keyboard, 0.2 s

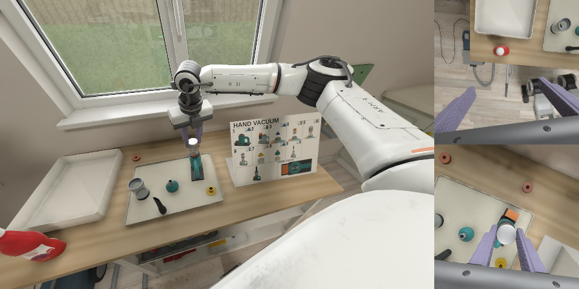R -95 374 416, -10 98 19, 87 0 49, 38. L -455 201 42, 0 100 0, 88 0 48, 128. Base. Head -28 43. Camera 1210, 0 68 73, 100 0 0

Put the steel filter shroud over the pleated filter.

R> f13 x3
